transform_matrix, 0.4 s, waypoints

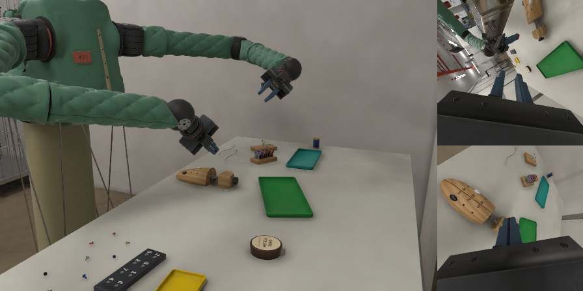R 698 31 128, -1 76 -64, 38 60 70, 3. L 746 261 278, 2 -93 -36, 61 30 -73, 22. Camera 1408 -907 459, -57 78 -26, 81 59 0
right matrix: -0.925 0.380 -0.011 0.698 0.238 0.599 0.764 0.031 0.297 0.704 -0.645 0.128; gripper: 0.003
left matrix: -0.789 0.614 0.018 0.746 0.211 0.298 -0.931 0.261 -0.577 -0.731 -0.365 0.278; gripper: 0.022

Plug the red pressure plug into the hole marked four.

right matrix: -0.883 0.469 -0.007 0.699 0.207 0.403 0.891 0.052 0.421 0.785 -0.454 0.141; gripper: 0.000
left matrix: -0.709 0.705 0.021 0.736 0.100 0.130 -0.986 0.238 -0.698 -0.697 -0.163 0.237
